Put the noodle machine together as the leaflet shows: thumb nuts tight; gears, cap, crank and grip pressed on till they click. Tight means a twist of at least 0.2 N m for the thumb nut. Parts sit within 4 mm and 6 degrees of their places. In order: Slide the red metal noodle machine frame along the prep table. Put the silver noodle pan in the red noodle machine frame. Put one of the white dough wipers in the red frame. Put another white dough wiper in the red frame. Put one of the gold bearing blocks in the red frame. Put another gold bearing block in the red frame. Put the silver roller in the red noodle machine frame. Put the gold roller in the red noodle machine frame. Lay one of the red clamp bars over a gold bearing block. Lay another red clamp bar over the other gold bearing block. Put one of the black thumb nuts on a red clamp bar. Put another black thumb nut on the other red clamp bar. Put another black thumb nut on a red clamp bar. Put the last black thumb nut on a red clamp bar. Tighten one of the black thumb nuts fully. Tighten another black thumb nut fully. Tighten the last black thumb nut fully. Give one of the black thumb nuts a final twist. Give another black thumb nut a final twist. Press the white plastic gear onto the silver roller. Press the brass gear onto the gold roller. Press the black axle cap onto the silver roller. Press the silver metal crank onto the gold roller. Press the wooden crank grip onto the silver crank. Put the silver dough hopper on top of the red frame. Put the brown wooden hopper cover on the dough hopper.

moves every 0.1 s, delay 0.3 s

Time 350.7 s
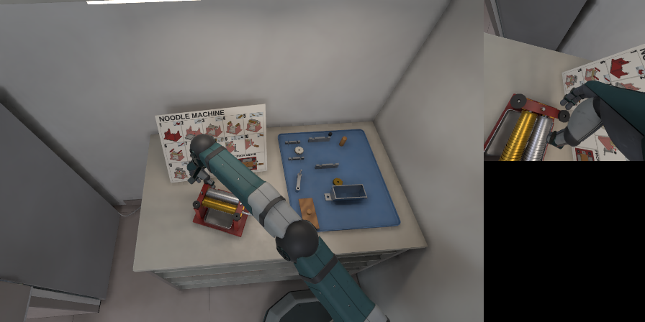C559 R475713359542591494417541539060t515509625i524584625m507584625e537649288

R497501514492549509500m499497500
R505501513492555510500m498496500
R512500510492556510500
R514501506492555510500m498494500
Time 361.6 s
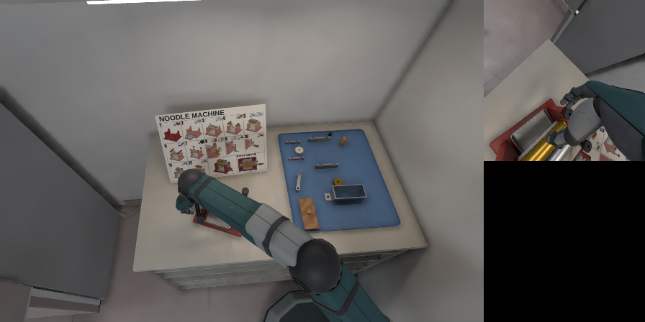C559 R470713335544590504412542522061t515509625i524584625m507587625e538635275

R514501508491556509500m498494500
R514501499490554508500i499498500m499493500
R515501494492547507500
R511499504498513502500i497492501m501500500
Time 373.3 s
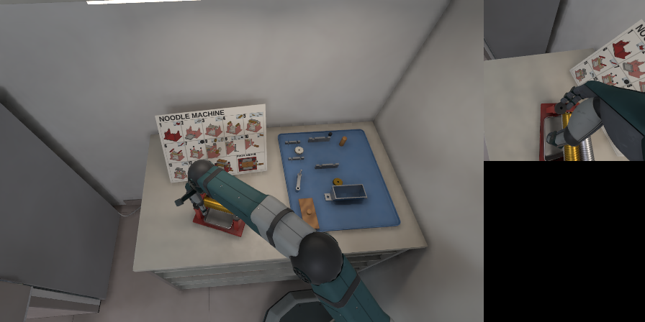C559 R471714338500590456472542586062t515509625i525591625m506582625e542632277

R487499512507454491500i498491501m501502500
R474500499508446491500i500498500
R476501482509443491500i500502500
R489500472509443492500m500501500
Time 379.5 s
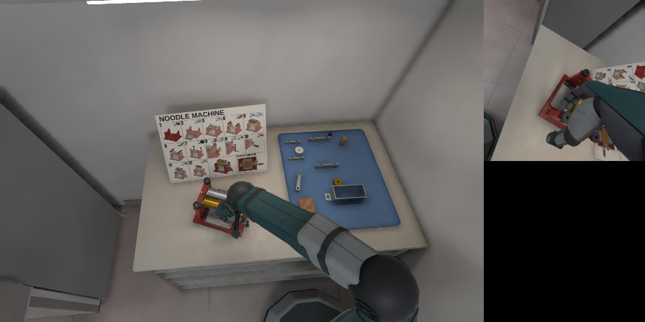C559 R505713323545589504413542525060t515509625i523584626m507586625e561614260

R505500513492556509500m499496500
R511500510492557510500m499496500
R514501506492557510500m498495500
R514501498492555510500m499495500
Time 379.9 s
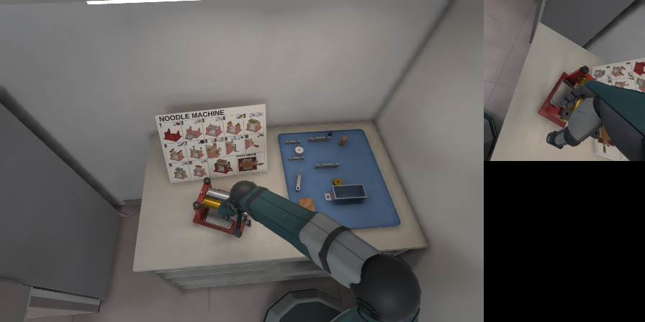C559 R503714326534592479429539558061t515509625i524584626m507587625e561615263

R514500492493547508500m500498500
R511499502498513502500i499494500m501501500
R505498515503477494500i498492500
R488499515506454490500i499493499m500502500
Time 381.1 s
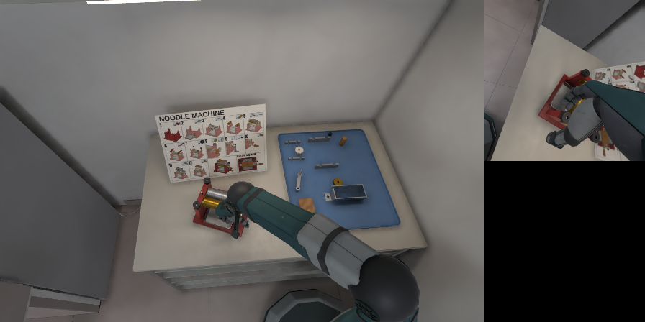C559 R504713323543590500414541531060t515509625i524584625m506584625e561614260

R505501513491556509500m499496500
R511500510492557510500m499496500
R514501506492556510500m499495500
R514500497492555510500i499499500m499495500
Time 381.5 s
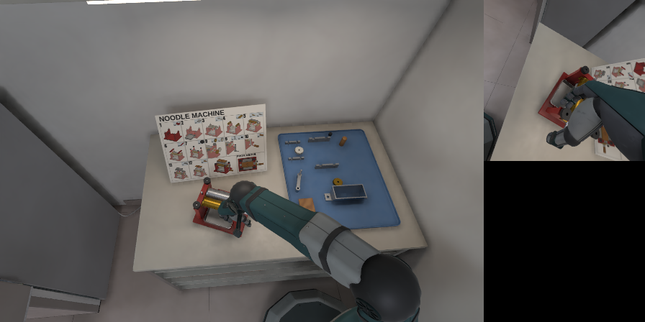C559 R503714326534592479429540558061t515509625i524584625m507587625e561615263

R513500493493547509500
R511499502498514502500i498494500m500501500
R505498515503477494500i498491501
R489499515506453490500i499493500
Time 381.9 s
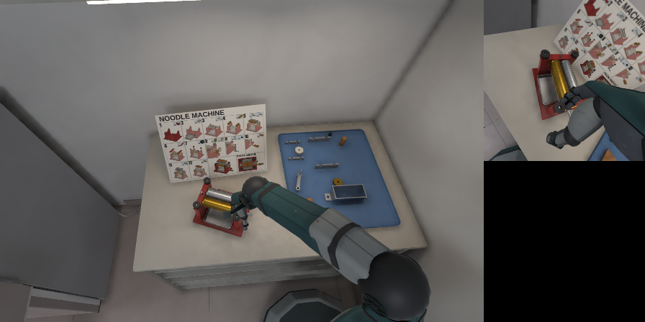C559 R506714326494590457483541590062t515509625i525590625m506582625e566612260

R476500505507448491500i500499500
R479500498505465494500i501502500m500502500
hold
hold
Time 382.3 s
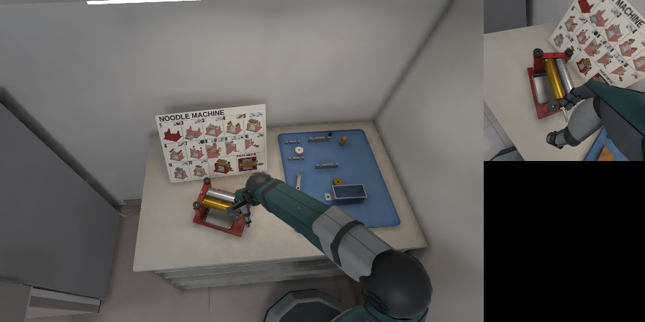C559 R505713330515592463456540581058t515509625i523582625m506583625e561616265

hold
R499500499500500500500
hold
R498500493502487498500
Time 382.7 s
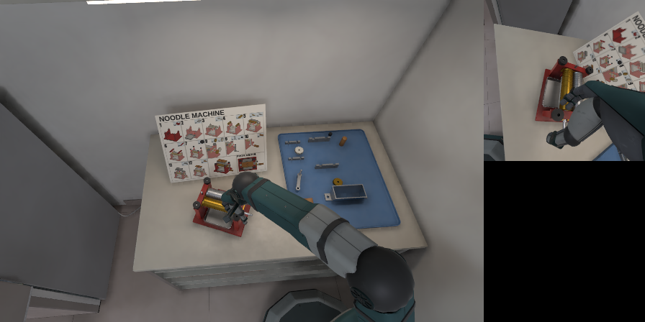C559 R502713330525592470442539571060t515509625i524584626m506584625e560616265

R494500479505465495500
R499501475507450492500
R513502484508448491500
R515502499505472495500
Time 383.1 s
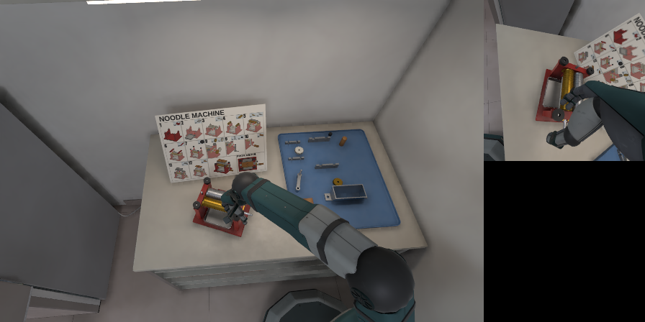C559 R501713326534592479428539558060t515509625i524584626m506584625e560616263

R502501508498512502500
R496502512493542507500
R501501514491554509500m499496500
R509500511491557510500
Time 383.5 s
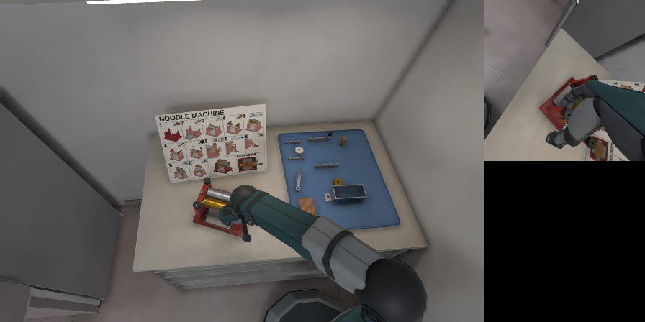C559 R505714323544590503413542526061t515509625i524584626m507588625e561614261

R512501508491557510500m499496500
R513501502492556510500m499495500
R514501494492554510500m499496500
R513500497i498495500m500499500
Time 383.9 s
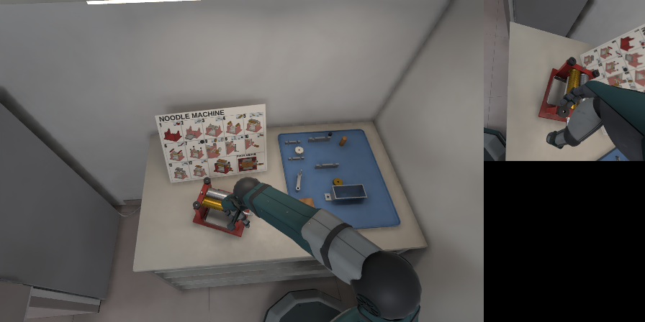C559 R504714327520592467447539576062t515509625i525586626m507587625e562614263

R510499510501494498500i497492500m500501500
R497499516505463492500i498491500
R480499510507448490500i499496500
R473499493507442490500i500501500
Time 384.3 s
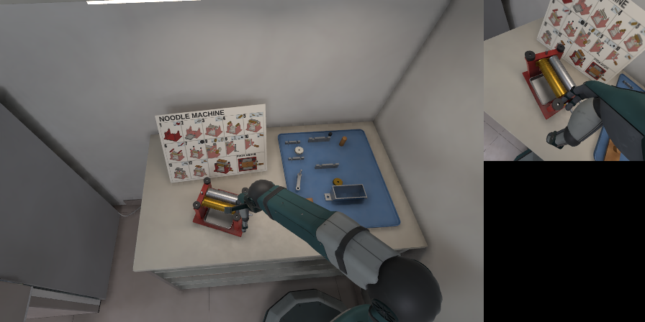C559 R508714327493590458485541590060t515509625i524586625m506583625e566613261

R478500477508441490500i501502500m501502500
R495501475508443491500i501502500
R513502484508447491500
R514502498505472495500
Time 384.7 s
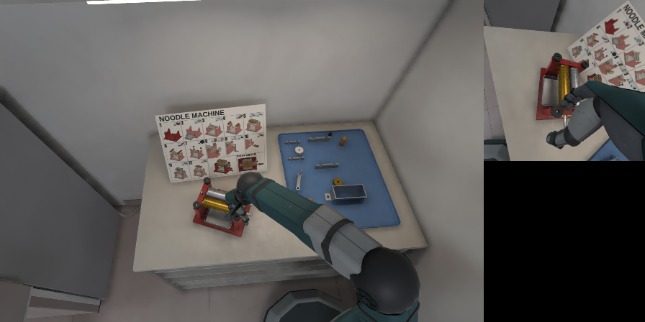C559 R502713328530592474435539565059t515509625i523583625m506584625e560616263

R502502507498512502500
R496501512493542507500m499497500
R501501514491554509500m498497500
R508500511492557510500m498497500
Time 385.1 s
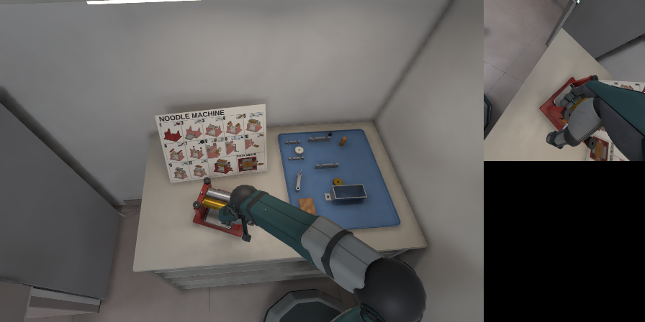C559 R505714324544590503413542526061t515509625i524584625m508587625e561614261

R512500508492557510500m498496500
R514501502492556510500
R514501494492554510500m499496500
R513500497i498496500m501500500
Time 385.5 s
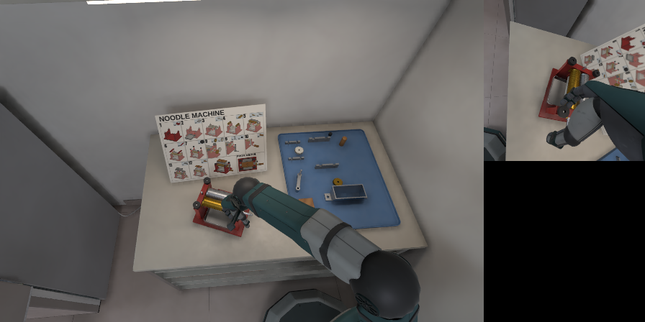C559 R504714327520592467447539575061t515509625i524585625m507587625e562614263

R510499510501494498500i498493501m501501500
R497498516505463492500i498492501
R480498510507448490500i499497500m500501500
R473499493508443490500i500500499
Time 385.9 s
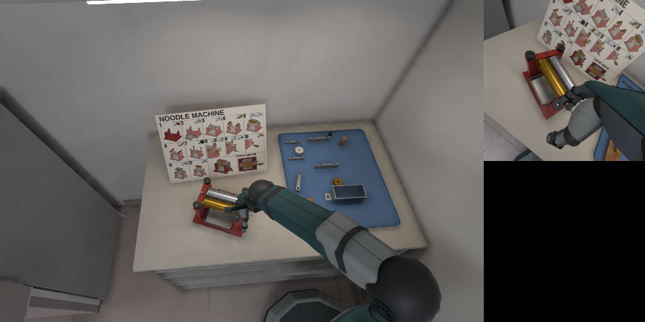C559 R507714326489590457489542590061t515509625i524588625m506583625e566613261

R478501477508441490500i501502500
R495501475508443491500
R513502484508447491500
R515502497505472495500
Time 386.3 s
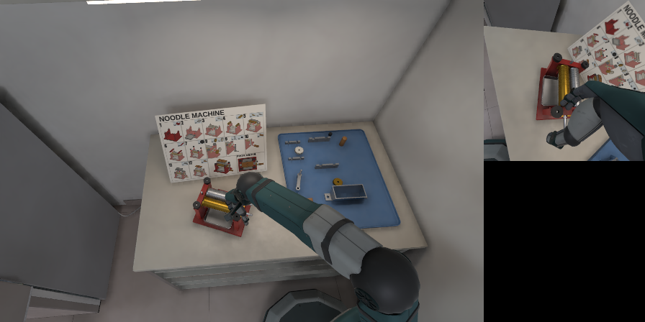C559 R502714328529592474435539565059t515509625i523583625m506584625e560616263

R502501507498512502500
R496501512493542507500
R501501514491554509500m499497500
R508500512491557510500m499497501
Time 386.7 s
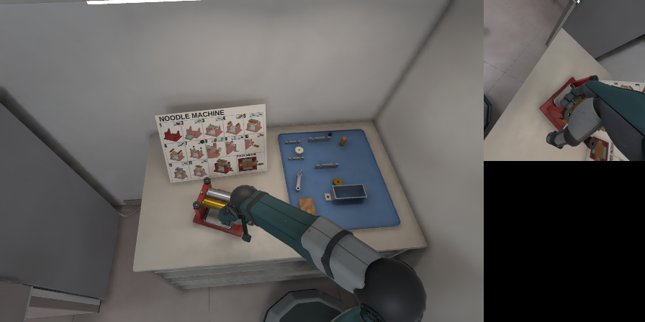C559 R504714324543590499414541531061t515509625i524585626m508587625e561614261

R512501509492557510500
R514501502492556510500m498495500
R514501493492554510500m499496500
R513500496i498496500m500500499
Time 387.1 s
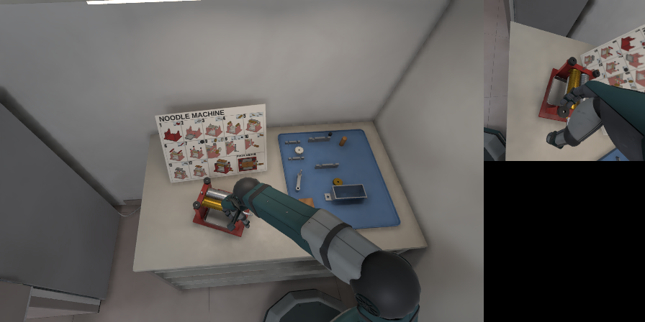C559 R504714327520592467447539575062t515509625i524585626m507587626e562615263

R510499510501494498500i498492500
R497498516505463492500i498491500
R479498510507448490500i499496500
R475499501506456492500i500501500
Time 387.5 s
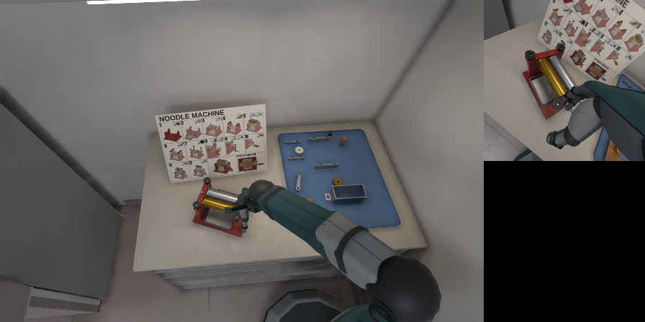C559 R507714326489590457489542590061t515509625i524588625m506583625e566613261

R485501499503476496500
hold
R500499499
hold
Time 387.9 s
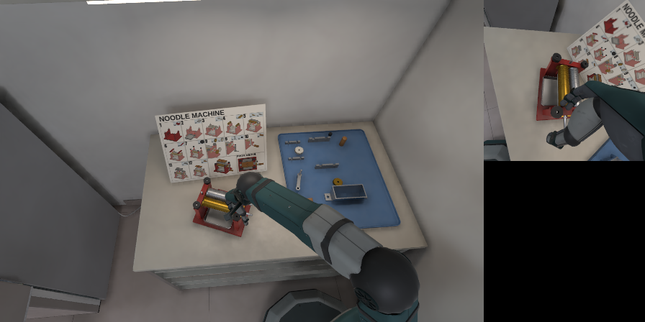C559 R502714330524592469443539572059t515509625i523583625m506584625e560616265

hold
R496500486503477496500
R494501474506453492500
R504501478508446491500
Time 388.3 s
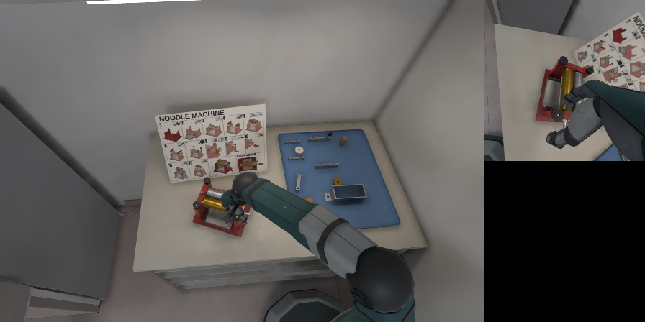C559 R502714329525592470441539571059t515509625i523584625m506584625e560616265

R516502492507456492500
R511502504502492498500
R498502509495529505500
R497502513492550508500
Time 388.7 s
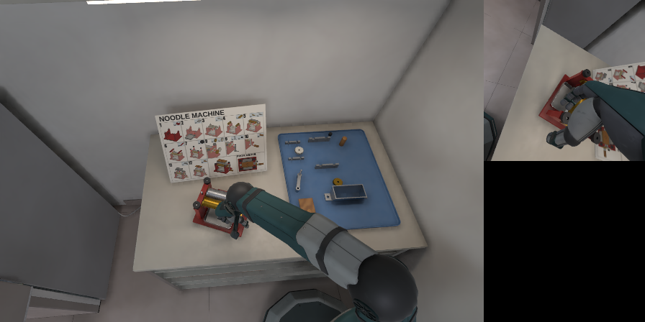C559 R503714323544590499414542531059t515509625i523584625m506584625e561614261

R505501513491556509500m499497501
R511500510492557510500
R514501506492557510500m498496501
R514501498492555510500i500499500m499495500
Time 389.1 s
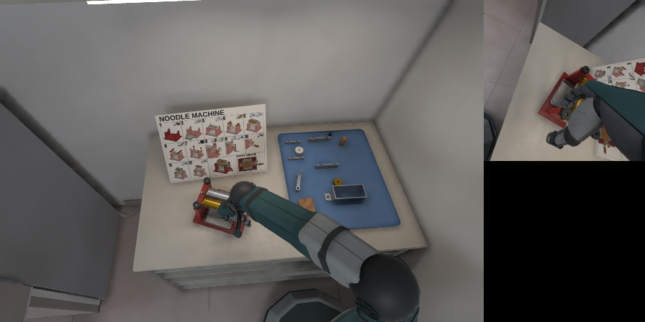C559 R503714326534592479429539558061t515509625i523584625m507586625e561615263

R513501493493547509500m499498500
R511499502498513502500i499495500m500501499
R505498515503477494500i498492501
R488499515506454490500i499493500m501501500
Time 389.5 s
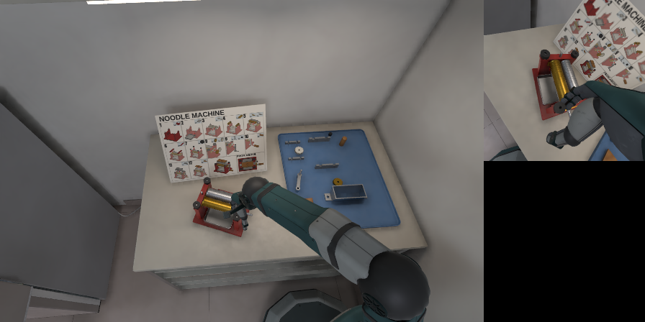C559 R506714326494590457483541590062t515509625i525590625m506583626e566613261

R475500503507445490500i500499500
R474501484508441490500m501505501
R485500473508441491500i500502500
R504500478508445491500
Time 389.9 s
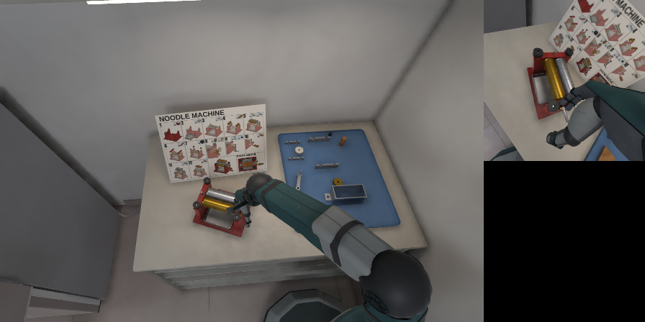C559 R505714330514592463456539581058t515509625i523582625m506582625e561616265

R516502491507456492500i500501500
R509503503502492498500
R497502509495529505500
R498501513492550508500m499496500
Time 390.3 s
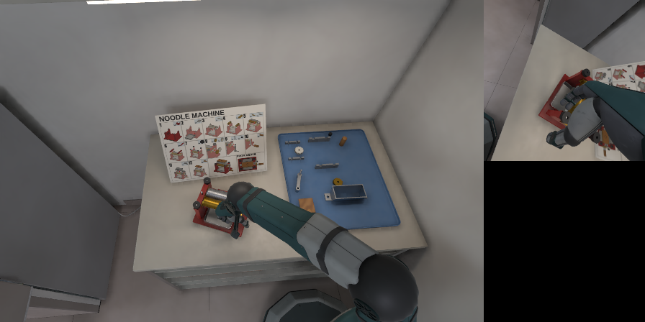C559 R504714323545589503413542525060t515509625i523584625m507586626e561614261

R505500513491555509500
R511500510492557510500m499496499
R513501506492556510500
R513501498492555510500m499495499
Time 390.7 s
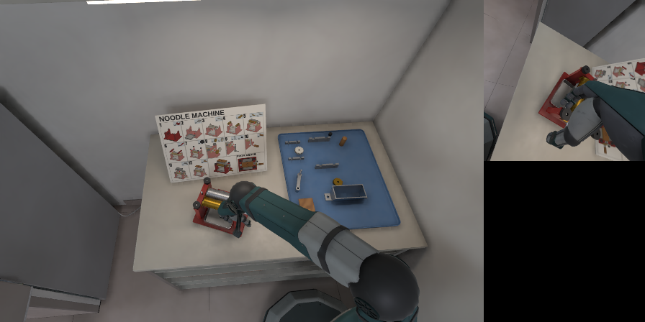C559 R503715326534592479429540558061t515509625i524584625m507587626e561615263

R513500492493547509500i499497500m499498500
R512499502498514502500m500501501
R506498515503477494500i498492501
R488499515506454491500i499492500
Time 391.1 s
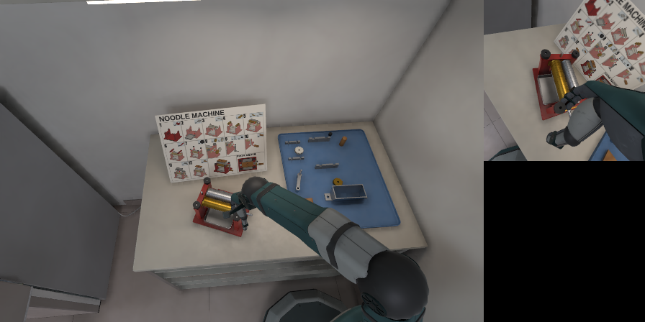C559 R505715326494590457483541589061t515509625i525589625m506583625e565613261

R475499502508444490500i500498500
R474500484508441490500i500501500m501506500
R485501474508441490500m500502500
R504501479508445491500
